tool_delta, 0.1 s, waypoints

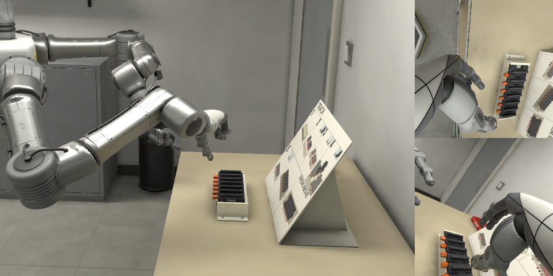R 30 460 1429, 23 86 45, 40 -51 76, 59, tips 12 13 134, 26 89 135, 7 89 136, -11 44 71. L -76 481 1567, 71 27 -65, 4 -94 -34, 38, tips 12 -13 134, 16 -88 135, 7 -48 80, -11 -44 71. Base. Camera 645, 1 30 96, 100 -2 0

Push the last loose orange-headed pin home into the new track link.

done
